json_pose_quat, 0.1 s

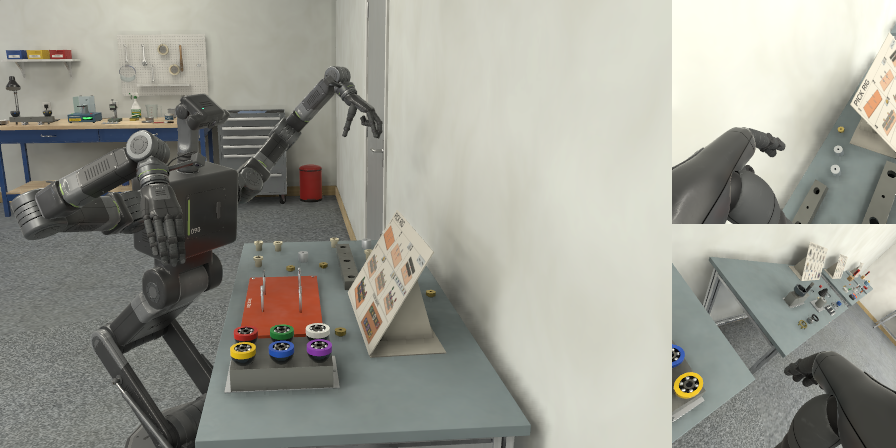R 472 -430 323, 0 0 -100, 88 -47 0, 96, tips 15 -12 123, 21 106 124, 4 106 125, -13 107 122, -28 104 102. L 305 520 457, 5 -15 -99, -99 -15 -3, 96, tips 15 12 123, 24 -105 124, 6 -106 125, -10 -40 66, -22 -39 60. Base. Camera 1460 -1210 706, -57 78 -26, 81 59 -1
{"right": {"position": [0.472, -0.430, 0.323], "rotation": [0.002, -0.858, -0.514, 0.000], "gripper": 0.096, "thumb": [0.015, -0.012, 0.123], "index": [0.021, 0.106, 0.124], "middle": [0.004, 0.106, 0.125], "ring": [-0.013, 0.107, 0.122], "little": [-0.028, 0.104, 0.102]}, "left": {"position": [0.305, 0.520, 0.457], "rotation": [0.041, 0.756, -0.649, 0.071], "gripper": 0.096, "thumb": [0.015, 0.012, 0.123], "index": [0.024, -0.105, 0.124], "middle": [0.006, -0.106, 0.125], "ring": [-0.010, -0.040, 0.066], "little": [-0.022, -0.039, 0.060]}, "base": [0.000, 0.000, 0.000]}

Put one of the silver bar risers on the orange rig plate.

{"left": {"position": [0.314, 0.545, 0.422], "rotation": [0.064, 0.773, -0.624, 0.095], "little": [-0.021, -0.039, 0.060]}}
